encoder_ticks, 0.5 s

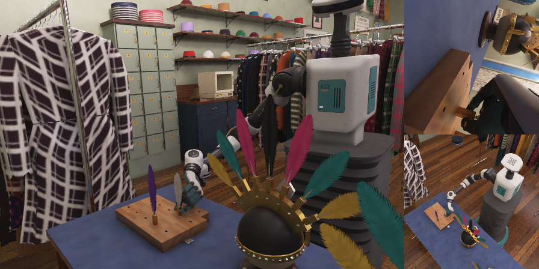R joints -8 43 83 -64 39 23, 478 -351 60, 86 -8 -50, 9 100 0, 1, tips 15 36 125, 16 60 125, 6 44 73, -10 40 65, -21 39 59. Torso joints 332. Base. Camera 1060 317 506, -71 -67 -21, -68 74 -5
1958,2541,2989,1318,2494,2312,1,15,36,125,16,60,125,6,44,73,-10,40,65,-21,39,59,332,0,0,2048

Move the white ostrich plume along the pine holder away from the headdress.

1934,2620,3034,1373,2471,2344,0,16,45,122,17,51,124,6,44,68,-10,40,59,-20,40,55,332,0,0,2048
